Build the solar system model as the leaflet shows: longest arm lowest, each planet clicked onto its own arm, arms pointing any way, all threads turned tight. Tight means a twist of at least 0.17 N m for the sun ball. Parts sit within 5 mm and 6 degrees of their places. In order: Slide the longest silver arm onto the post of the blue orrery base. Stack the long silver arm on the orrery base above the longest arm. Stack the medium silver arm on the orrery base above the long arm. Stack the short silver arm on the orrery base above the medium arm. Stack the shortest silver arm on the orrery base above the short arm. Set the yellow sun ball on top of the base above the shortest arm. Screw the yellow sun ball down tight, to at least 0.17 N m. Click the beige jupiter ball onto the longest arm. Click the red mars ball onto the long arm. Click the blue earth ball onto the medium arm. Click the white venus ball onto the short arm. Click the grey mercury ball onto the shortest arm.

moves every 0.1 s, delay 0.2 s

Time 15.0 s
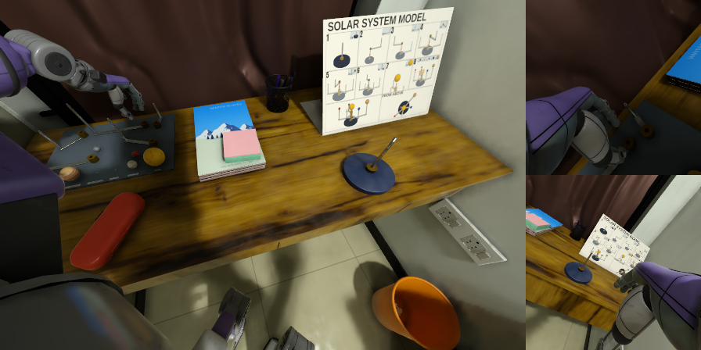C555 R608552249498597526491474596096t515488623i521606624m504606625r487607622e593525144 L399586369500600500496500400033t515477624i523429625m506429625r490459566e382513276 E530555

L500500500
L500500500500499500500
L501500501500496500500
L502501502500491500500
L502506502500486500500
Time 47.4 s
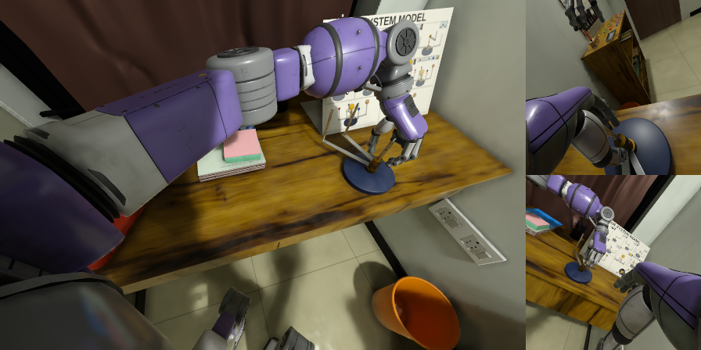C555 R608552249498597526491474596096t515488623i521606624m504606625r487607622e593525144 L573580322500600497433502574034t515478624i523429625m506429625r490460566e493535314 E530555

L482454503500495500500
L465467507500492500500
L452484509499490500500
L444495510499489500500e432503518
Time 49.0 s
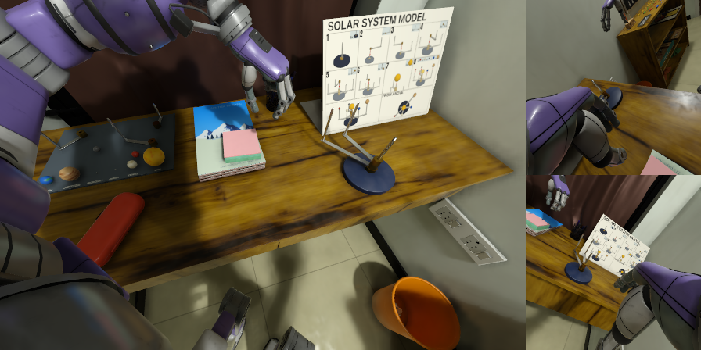C555 R608552249498597526491474596096t515488623i521606624m504606625r487607622e593525144 L499559334501600499404502527034t515478624i523429625m506429625r490460566e414525314 E530555

L444500510500488501500
L445500509500488501500
L444500510500488501500
L445501510500489500500
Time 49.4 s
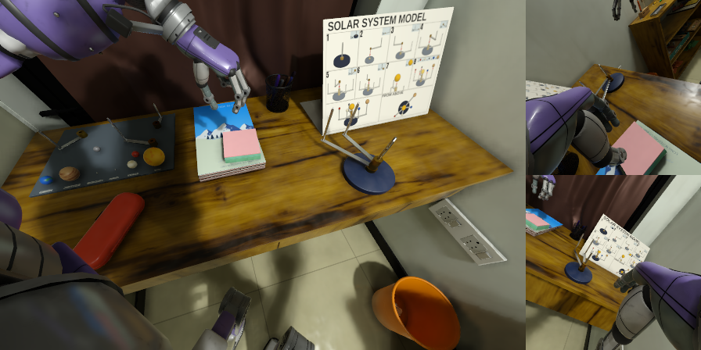C555 R608552249498597526491474596096t515488623i521606624m504606625r487607622e593525144 L475558338501600499401501510034t515478624i523429625m506429625r490460566e397524300 E530555

L444501510500488500500
L444503509500488501500
L444505510500488501500
L444509510500488501500e488498476
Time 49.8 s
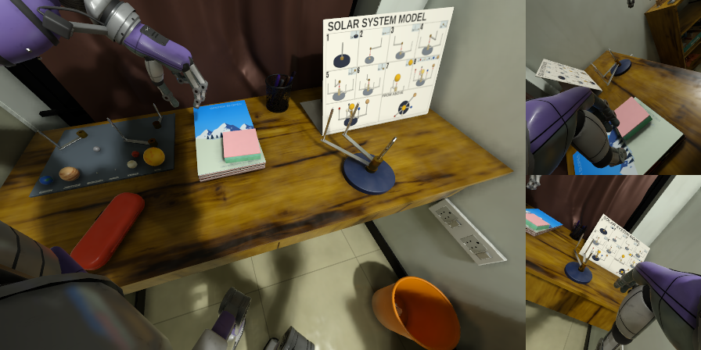C555 R608552249498597526491474596096t515488623i521606624m504606625r487607622e593525144 L452559342501600499400501493034t515478624i523429625m506429625r490460566e387522286 E530555

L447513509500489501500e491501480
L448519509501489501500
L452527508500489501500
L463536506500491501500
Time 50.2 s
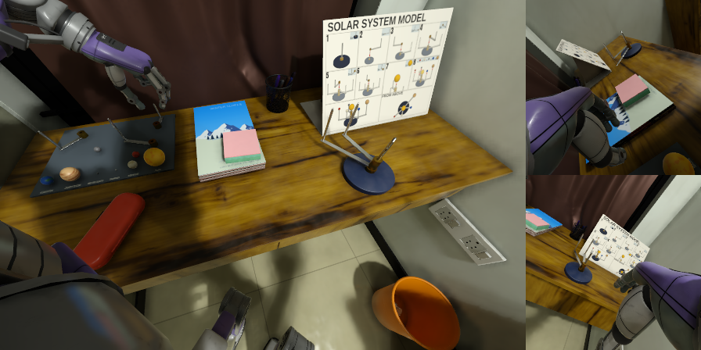C555 R608552249498597526491474596096t515488623i521606624m504606625r487607622e593525144 L429564346501600499403501476034t515478624i523429625m506429625r490460566e382521276 E530555

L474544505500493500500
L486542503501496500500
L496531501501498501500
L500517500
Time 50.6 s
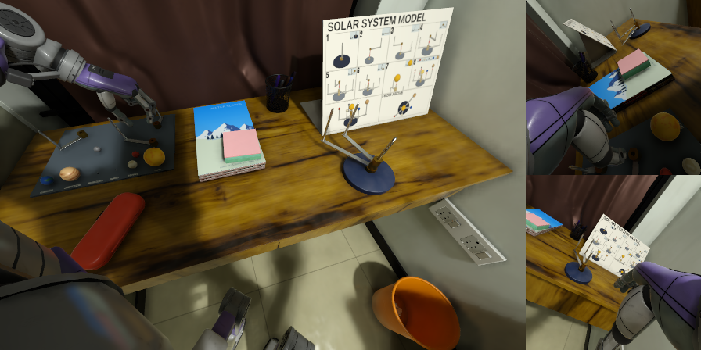C555 R608552249498597526491474596096t515488623i521606624m504606625r487607622e593525144 L415579348501600499406500465034t515478624i523429625m506429625r490460566e380521272 E530555

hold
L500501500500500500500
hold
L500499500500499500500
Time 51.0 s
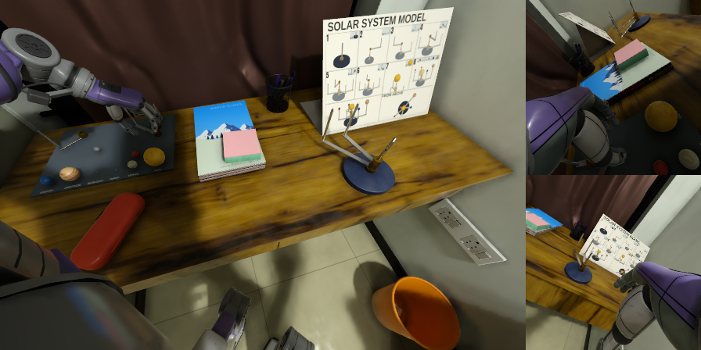C555 R608552249498597526491474596096t515488623i521606624m504606625r487607622e593525144 L414585349500600500407500464034t515478624i523429625m506429625r490460566e380521272 E530555

L501493500500493500500
L502487500500486500500
L506483500500478500500
L510483500500471500500e495490480
L512487501500468500500
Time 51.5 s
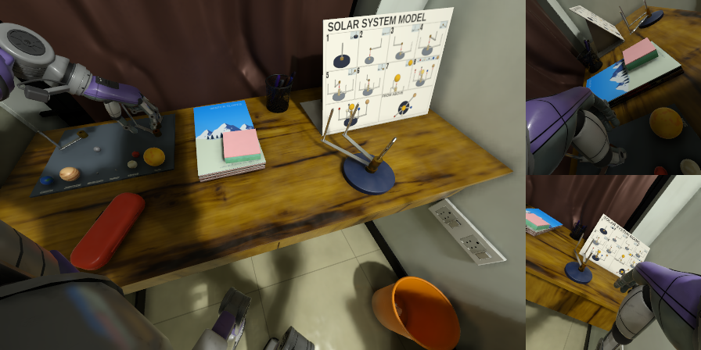C555 R608552249498597526491474596096t515488623i521606624m504606625r487607622e593525144 L415582349500600500413500451034t515478624i523429625m506429625r490460566e380520270 E530555

L513491501500467500500
L514496501500467500500
L515498500500467499500e502486499
L515500500500466499500e502494504
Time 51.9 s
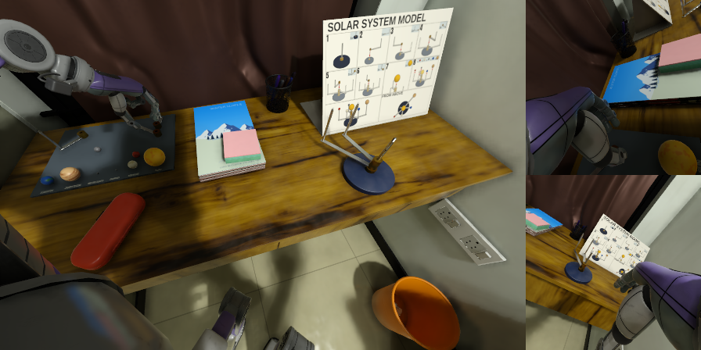C555 R608552249498597526491474596096t515488623i521606624m504606625r487607622e593525144 L420577349499600500443499418034t515478624i523429625m506429625r490460566e378514264 E530555

L515501501500466500500e502502510
L514505502501467500500e504508518
L512508503501469500500
L508516502501478499500
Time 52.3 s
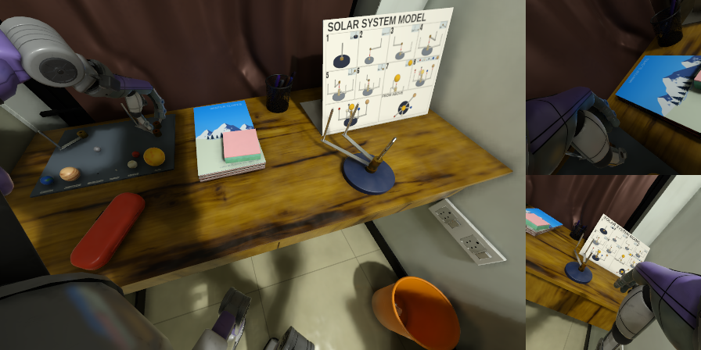C555 R608552249498597526491474596096t515488623i521606624m504606625r487607622e593525144 L426577349499600499486499401034t515478624i523429625m506429625r490460566e379511265 E530555

L503521501501489500500
L500516500500497500500
hold
hold
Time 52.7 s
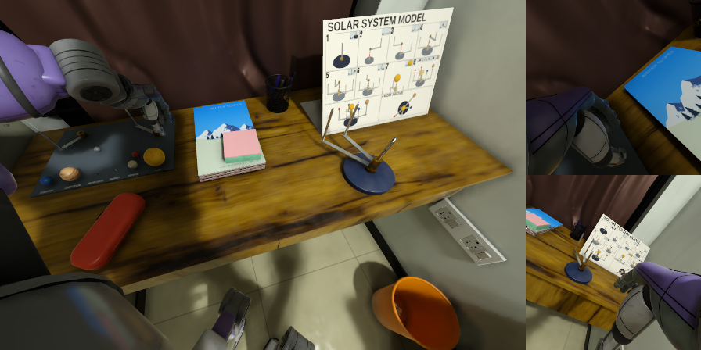C555 R608552249498597526491474596096t515488623i521606624m504606625r487607622e593525144 L429584350500600500512500401034t515478624i523429625m506429625r490460566e381515272 E530555

hold
hold
hold
L499500500
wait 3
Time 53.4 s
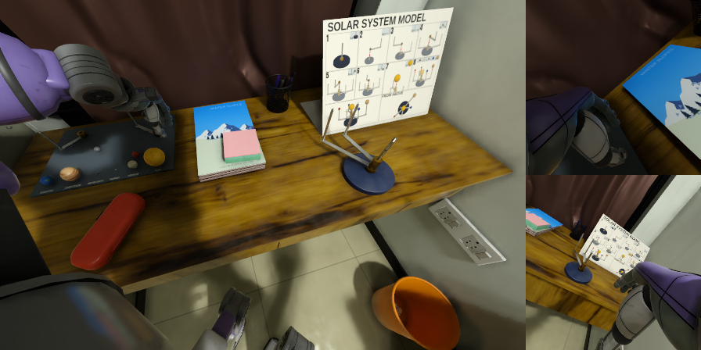C555 R608552249498597526491474596096t515488623i521606624m504606625r487607622e593525144 L429585350500600500512500401034t515478624i523429625m506429625r490460566e381515273 E530555

L503506498500498500500
L506513497500496500500
L506523498500495500500
L503528499
L501525500500498500500
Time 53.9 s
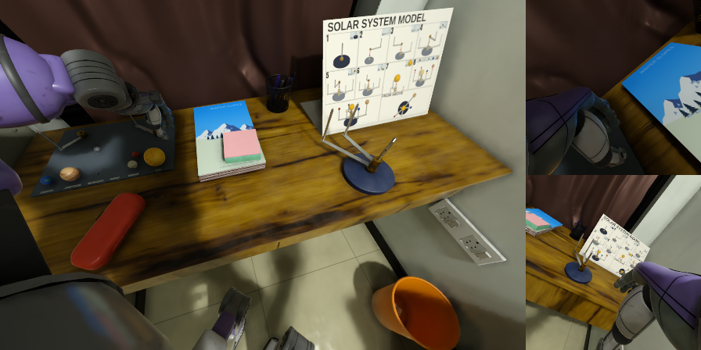C555 R608552249498597526491474596096t515488623i521606624m504606625r487607622e593525144 L430587349500600500515500401034t515478624i523429625m506429625r490460566e381516274 E530555

L500516500
L500508500
hold
hold
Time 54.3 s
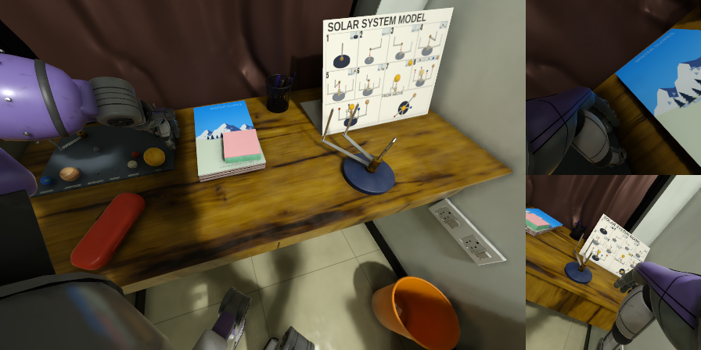C555 R608552249498597526491474596096t515488623i521606624m504606625r487607622e593525144 L431597349500600500519500402034t515478624i523429625m506429625r490460566e383518278 E530555

Lt500497500i500502500m500503500
Lt500495500i500504500m500505500
hold
Lt500495500i500504500m500505500
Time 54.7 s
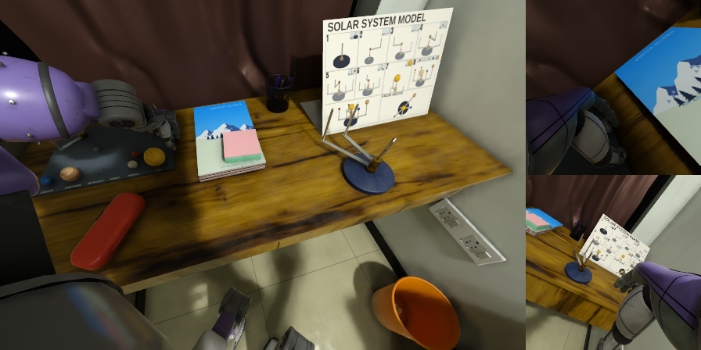C555 R608552249498597526491474596096t515488623i521606624m504606625r487607622e593525144 L431598349500600500518500402032t515477624i523430625m506431625r490460566e383518279 E530555

Lt500495500i500504500m500505500
Lt500495500i500504500m500505500
Lt500494500i500504500m500505500
Lt500494500i500504500m500505500
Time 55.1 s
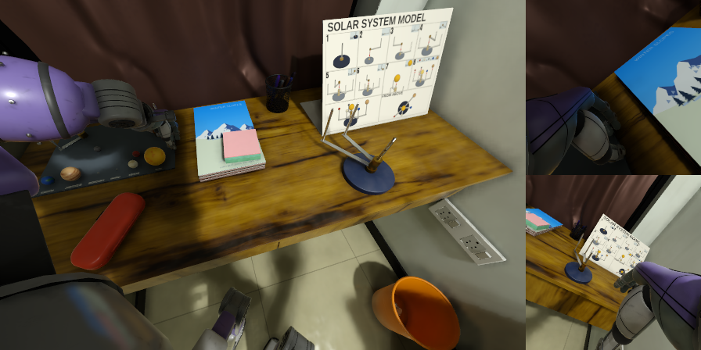C555 R608552249498597526491474596096t515488623i521606624m504606625r487607622e593525144 L431597349500600500518500402021t515473625i523435625m506437625r490460566e383518279 E530555

Lt500494499i500504500m500505500
Lt500493499i500504500m500505500
Lt500494500i500504500m500505500
Li500505500m500505500
